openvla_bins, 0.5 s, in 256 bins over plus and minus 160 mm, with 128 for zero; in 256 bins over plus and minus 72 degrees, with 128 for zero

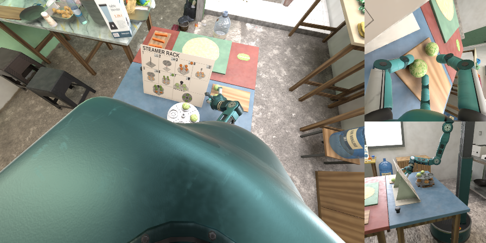R 232 -174 823, 16 -57 81, 90 -25 -35, 55, tips 0 -36 152, 31 18 152, -31 18 152. Base. Head 37 70. Camera 761, 0 -35 -94

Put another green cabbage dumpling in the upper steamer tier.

128 127 130 128 128 128 80 128 131 128 121 124 128 129 127 128 128 128 128 128 128
